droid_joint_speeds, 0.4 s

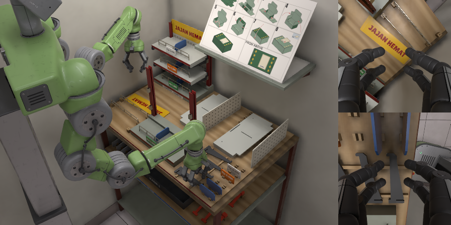R joints -1 -25 56 67 138 121 -55, 436 -194 897, 0 0 -100, -97 -24 0, 33, tips 18 -25 146, 18 24 146, -18 24 146, -18 -25 146. L joints 28 5 82 20 117 158 51, 486 394 1089, -10 -14 -98, -83 56 0, 34, tips 19 25 147, 18 -24 147, -18 -24 147, -18 25 147. Torso joints 834. Base. Camera -83 -1019 2062, 35 68 -64, 86 -50 -6

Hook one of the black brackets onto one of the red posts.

[0.01, 0.03, -0.05, -0.03, 0.04, -0.05, 0.02, 0.73, 0.000, 0.000, 0.000, 0.000, 0.000, 0.000, 0.000, 0.000, 0.000, 0.000, 0.000, 0.000, 0.00, 0.01, -0.01, 0.00, 0.00, 0.00, 0.00, 0.74, 0.000, 0.000, 0.000, 0.000, 0.000, 0.000, 0.000, 0.000, 0.000, 0.000, 0.000, 0.000, 0.000, 0.000, 0.000, 0.000]
